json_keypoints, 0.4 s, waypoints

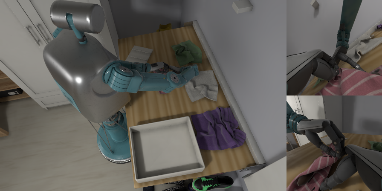R 443 -155 799, -62 34 -71, 45 89 4, 91, tips 15 -6 124, 21 100 126, 4 100 126. L 455 -150 846, 46 -28 -84, -76 35 -54, 0, tips 16 -44 122, 22 -57 124, 3 -54 124. Base. Camera -199 -733 1915, 32 44 -84, 70 -71 -11
{"right": {"points": [517.1, -195.9, 884.2, 417.8, -205.0, 797.2, 467.6, -105.4, 801.4], "thumb": [15.0, -6.4, 124.3], "index": [21.3, 100.1, 125.5], "middle": [4.3, 99.8, 125.9]}, "left": {"points": [399.0, -116.7, 947.0, 447.0, -146.8, 840.8, 462.2, -153.9, 851.6], "thumb": [15.6, -44.3, 122.1], "index": [21.7, -57.2, 124.4], "middle": [3.5, -54.3, 123.6]}, "base": [0.0, 0.0, 0.000]}

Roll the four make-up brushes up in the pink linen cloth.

{"right": {"points": [527.9, -203.0, 889.0, 432.1, -213.3, 798.6, 480.5, -114.0, 803.6], "thumb": [14.7, -5.9, 124.3], "index": [21.4, 99.8, 125.6], "middle": [3.3, 99.0, 125.8]}, "left": {"points": [396.8, -123.4, 940.1, 441.5, -151.8, 831.9, 457.1, -159.1, 842.1], "thumb": [16.6, -49.3, 120.2], "index": [20.7, -52.2, 122.4], "middle": [4.4, -53.3, 123.6]}}
